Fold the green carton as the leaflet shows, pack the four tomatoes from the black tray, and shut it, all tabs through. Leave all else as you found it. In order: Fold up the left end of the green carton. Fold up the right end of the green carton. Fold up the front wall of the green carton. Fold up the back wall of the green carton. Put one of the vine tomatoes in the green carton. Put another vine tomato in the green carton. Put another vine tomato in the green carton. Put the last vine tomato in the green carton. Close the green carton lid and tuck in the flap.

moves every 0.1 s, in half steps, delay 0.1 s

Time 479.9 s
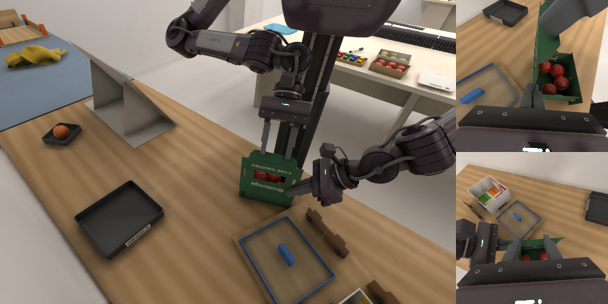C544 R531598345481576438404500529047e471560434 L543626340432571520529500596001e654555357

R501518506
R500516504
R500514500
R500510500
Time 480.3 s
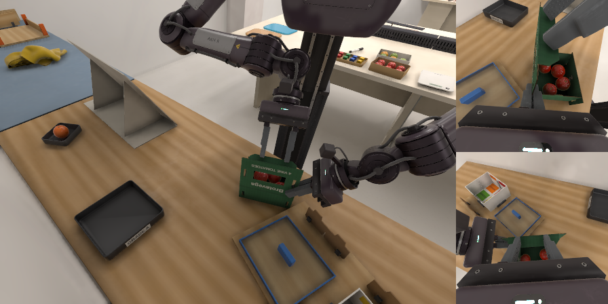C544 R531602345481577438404500529047e469558432 L543626339432571520529500596001e654555357

R500506500 L502498502
hold
hold
hold
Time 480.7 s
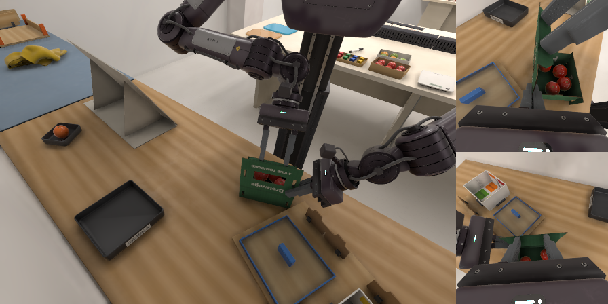C544 R531603345481577439404500529047e469557431 L543626339432571520529500596001e654555357

hold
hold
hold
hold
